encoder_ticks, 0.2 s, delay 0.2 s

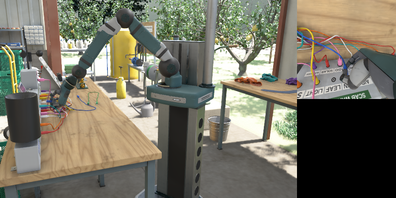R joints 46 37 107 -5 -143, 478 -487 106, 35 -89 -29, 29 39 -87, 2, tips 19 35 107, 18 58 109, 7 46 63. Torso joints 657. Base. Camera 1286 722 482, -79 -55 -25, -57 82 1
2577,2472,3265,1987,424,2,19,35,107,18,58,109,7,46,63,657,0,0,2048

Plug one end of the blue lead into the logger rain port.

2572,2496,3240,1987,427,0,20,57,91,23,36,92,7,46,61,657,0,0,2048
